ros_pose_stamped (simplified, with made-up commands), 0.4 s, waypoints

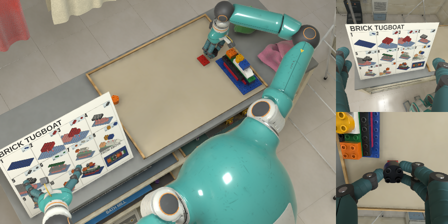R 445 -389 126, 1 1 -100, 3 100 1, 22, tips 0 -20 145, 12 19 147, -12 19 146. L 328 426 380, 73 -37 -58, -38 -92 11, 126, tips 0 75 145, 12 -74 147, -12 -74 147. Base. Camera -225 591 1720, 32 -36 -87, -68 -73 5
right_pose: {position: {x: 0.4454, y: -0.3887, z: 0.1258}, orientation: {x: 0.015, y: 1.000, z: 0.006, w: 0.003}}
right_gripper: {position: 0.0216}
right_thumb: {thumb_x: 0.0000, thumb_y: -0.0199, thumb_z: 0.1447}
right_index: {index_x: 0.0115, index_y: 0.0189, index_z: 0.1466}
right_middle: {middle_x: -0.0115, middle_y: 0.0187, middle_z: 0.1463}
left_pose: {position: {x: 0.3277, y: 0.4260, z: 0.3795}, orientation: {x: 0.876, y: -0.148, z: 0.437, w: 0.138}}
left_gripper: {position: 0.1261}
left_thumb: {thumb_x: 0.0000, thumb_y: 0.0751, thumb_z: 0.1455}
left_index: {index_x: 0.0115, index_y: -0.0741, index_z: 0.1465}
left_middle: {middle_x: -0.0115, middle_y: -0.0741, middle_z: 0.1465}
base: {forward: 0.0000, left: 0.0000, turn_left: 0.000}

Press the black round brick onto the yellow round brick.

right_pose: {position: {x: 0.3820, y: -0.4452, z: 0.1380}, orientation: {x: 0.069, y: 0.998, z: 0.006, w: 0.001}}
right_gripper: {position: 0.0071}
right_thumb: {thumb_x: 0.0000, thumb_y: 0.0064, thumb_z: 0.1317}
right_index: {index_x: 0.0115, index_y: -0.0041, index_z: 0.1376}
right_middle: {middle_x: -0.0115, middle_y: -0.0031, middle_z: 0.1372}
left_pose: {position: {x: 0.3275, y: 0.4265, z: 0.3789}, orientation: {x: 0.878, y: -0.146, z: 0.435, w: 0.135}}
base: {forward: 0.0000, left: -0.0001, turn_left: 0.000}
